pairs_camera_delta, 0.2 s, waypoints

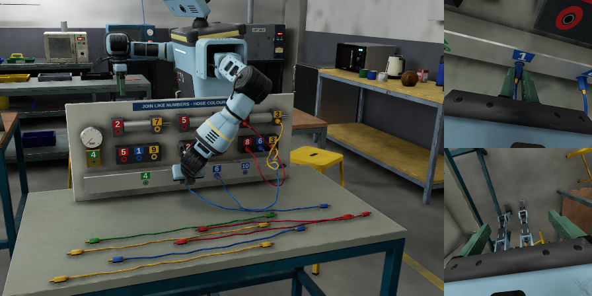R -450 -256 1927, -2 95 31, -34 -29 89, 110. L -142 119 1604, -25 37 90, 95 -9 30, 14. Base. Camera 671, 1 -95 -30

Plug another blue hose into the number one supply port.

R: position x=-1 y=-1 z=+3 rotation rx=-0.2 ry=+0.0 rz=+0.0 | L: position x=-4 y=-8 z=+18 rotation rx=+2.6 ry=+0.3 rz=+0.7 grip=-14 | base forward=+0 left=+0 turn_left=+0.0
